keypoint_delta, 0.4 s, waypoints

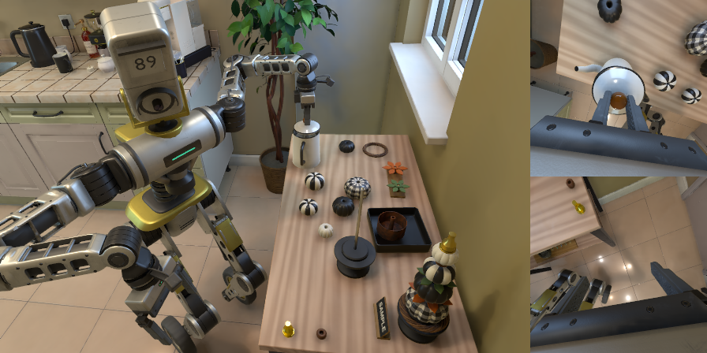R -237 666 392, 29 96 -8, -27 0 -96, 108. L 104 639 1126, 0 100 0, -1 0 -100, 26. Base. Camera 831, -5 62 78, 100 8 0

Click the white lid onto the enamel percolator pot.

R500500500 L497502503499500527498499475
